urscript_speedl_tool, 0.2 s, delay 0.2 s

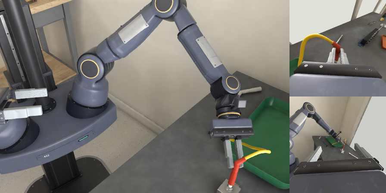R -252 439 507, 98 7 21, 22 -34 -92, 110. L 237 646 479, 2 47 -88, -100 0 -2, 14. Camera 1634, -1 65 76, 100 1 0

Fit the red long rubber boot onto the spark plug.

speedl(in_tool([0.002, -0.003, -0.005, 0.00, 0.00, 0.00]), a=5) # right
rq_move(0) # right
speedl(in_tool([-0.038, 0.003, 0.021, 0.00, 0.00, 0.00]), a=5) # left
rq_move(255) # left
